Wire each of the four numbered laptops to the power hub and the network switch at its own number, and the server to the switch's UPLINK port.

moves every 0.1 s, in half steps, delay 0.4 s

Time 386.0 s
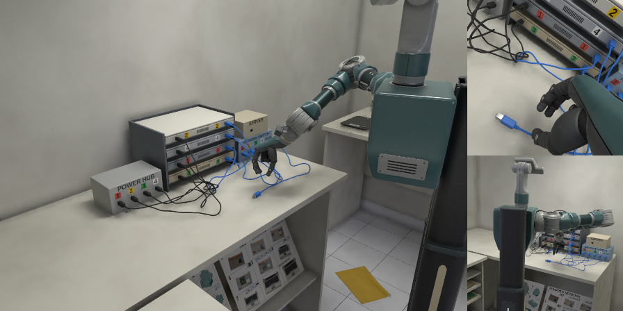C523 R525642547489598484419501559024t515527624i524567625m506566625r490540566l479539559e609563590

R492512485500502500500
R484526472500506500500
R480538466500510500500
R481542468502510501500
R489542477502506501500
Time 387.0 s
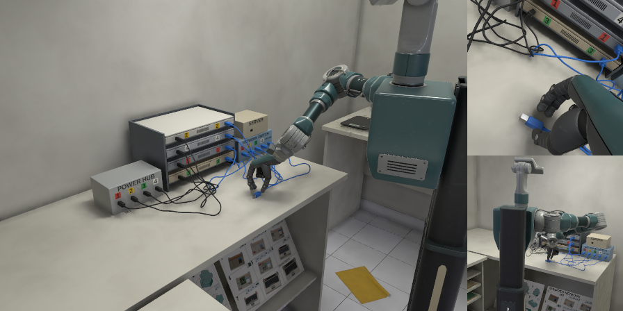C523 R520654539488598485423501563024t515527624i524567625m506566625r490540566l479539559e595570587

hold
R501500498m500501500
R501504498500502500500
R501506498
R501500498500500500500
Rm500502502
hold
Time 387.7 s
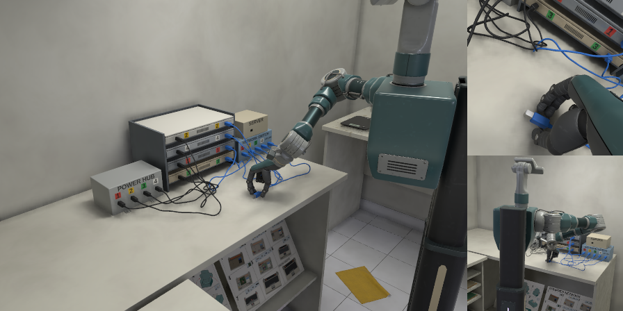C523 R520658539488598485423500563024t515527624i524567625m506566625r490540566l479539559e594573586

hold
R501500496
Rm500503501
hold
hold
R501502498
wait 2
R501504498t500504500i500496500m500498501
Rt500505500i500491500m500491500
R501504496i500494500m500496500
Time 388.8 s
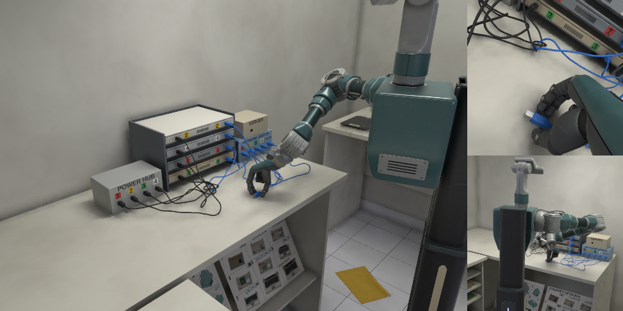C523 R520658539488598485423500564024t515527624i524567625m506566625r490540566l479539559e594574586

Rt500504500i500495500m500495500
Rt500504500i500496500m500497501
Rt500504500
Rt501508497i499496498m500498499
R503500497t503526489i497488495m499491495r500500498l500500498
R505482497t505537481i496482492m499485491r500500497
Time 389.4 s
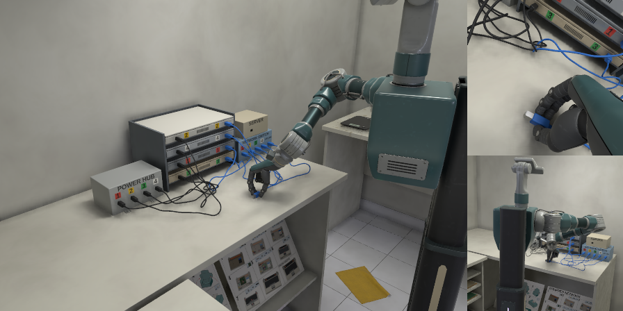C523 R519658539488598485423500564012t515533624i524560626m506560624r490540566l479539559e593574586

R509458505498502499500t504533484i497483493l501500497
R519438519494510494500t503525489i498485494m499488494r500500497
R532432532487520487500t503522491i498486495m498489495r500500497l501501497
R537440542481528481500
R538454544476534477500t503521491i497488495r500500497l500500498
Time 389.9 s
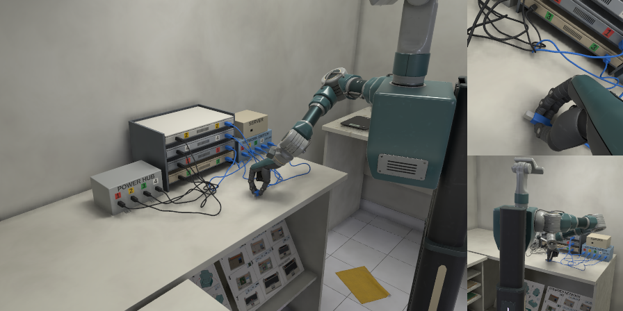C523 R520655539488598485423501564007t515536623i523558625m507558624r490540564l479539558e594573586

R535464546472536478500t503523491i498487495r500500497l500500498
R533472545471538480500t503524490i498486494m500488494l500500498
R533478545468538481500t503522491i498487495m500489495r500501498l500501498e554486503
R532482542466538482500t502517494i498490496m500492496r499501498
R532484542465538486500l500501499
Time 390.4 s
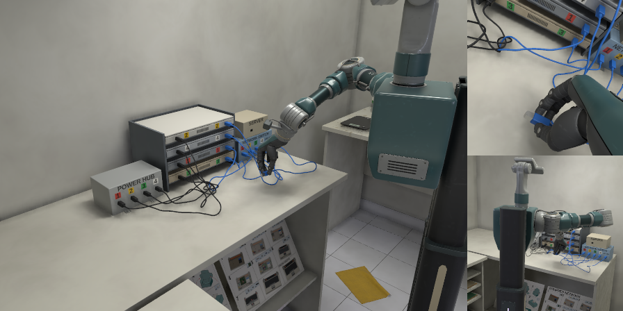C523 R529641549497596471442522578007t515536624i523558625m505558624r490540560l479540554e607563589

R532486542466538489500r499501499l500501499
R530490544465540492500
R530492544464540494500
R529492546463538496500t503519493r500502499
R527494545463538498500
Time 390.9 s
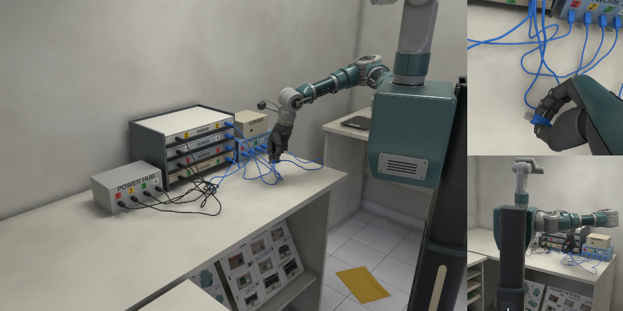C523 R537635561496582443477554581008t515535624i524557625m506558624r490541557l479541552e622561590

R525496546463540502500t503520492i498490496m500491496
R523496546465540505500i498489496
R522498547466538508500t503521492
R520498549465538511500
R514498551466540514500
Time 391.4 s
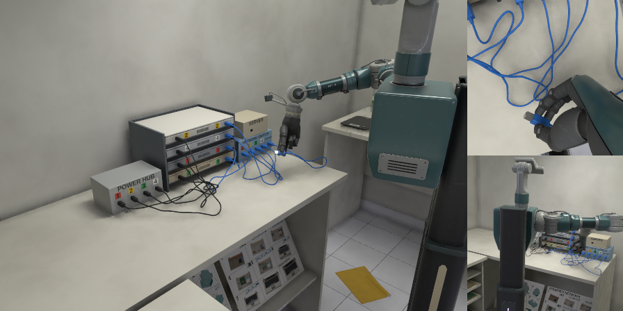C523 R544632573473559424506580560008t515535624i524557625m506558624r490543556l478542551e635564588

R512500553468540514500
R504502556469538517500t503519493
R495502559470536520500
R480500561477534520500
R470500557482530517500
